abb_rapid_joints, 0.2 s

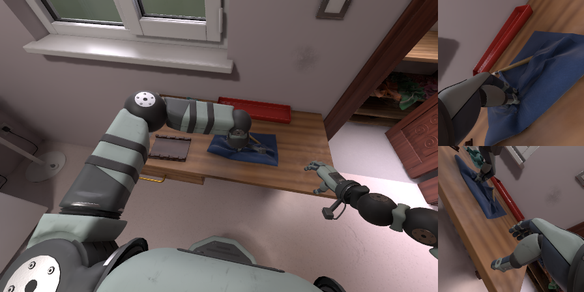R joints 94 93 68 139 24 27 -86, 410 -262 870, 23 10 -97, 91 33 26, 66, tips 12 0 105, 17 79 105, 3 79 105, -10 79 102. L joints 97 7 71 90 68 26 -8, 524 -3 829, -7 0 -100, -100 0 7, 0, tips 13 -36 106, 20 -45 106, 3 -38 106, -10 -38 102. Torso joints 688. Base. Head 10 55. Camera 125 10 1410, 56 10 -82, 17 -98 0
T_ROB_R: MoveAbsJ [94.2,93.4,67.7,138.9,24.0,26.7,-85.6], vmax, fine, tool0;
T_ROB_R: g_MoveTo 65.9;
T_ROB_R: Set_thumb [12.3,0.1,104.8];
T_ROB_R: Set_index [17.5,78.5,105.5];
T_ROB_R: Set_middle [3.2,78.8,105.1];
T_ROB_R: Set_ring [-10.2,79.1,102.3];
T_ROB_L: MoveAbsJ [97.0,6.6,71.5,89.6,68.1,25.7,-7.6], vmax, fine, tool0;
T_ROB_L: g_MoveTo 0.0;
T_ROB_L: Set_thumb [13.1,-35.9,105.5];
T_ROB_L: Set_index [19.7,-45.0,106.4];
T_ROB_L: Set_middle [2.5,-37.8,105.7];
T_ROB_L: Set_ring [-10.4,-38.3,102.0];
Set_torso [687.8];
Set_base [0.0,0.0,0.0];
Set_head [10.0,55.1];

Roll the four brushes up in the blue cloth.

T_ROB_R: g_MoveTo 66.1;
T_ROB_R: Set_thumb [12.4,-0.2,104.8];
T_ROB_R: Set_index [17.5,78.4,105.5];
T_ROB_R: Set_middle [3.2,79.0,105.1];
T_ROB_R: Set_ring [-10.3,79.0,102.3];
T_ROB_L: g_MoveTo 0.2;
T_ROB_L: Set_thumb [16.5,-69.8,88.9];
T_ROB_L: Set_index [15.0,-23.5,96.3];
T_ROB_L: Set_middle [4.8,-29.1,100.7];
T_ROB_L: Set_ring [-10.3,-37.8,101.6];
Set_base [-0.1,0.0,0.0];
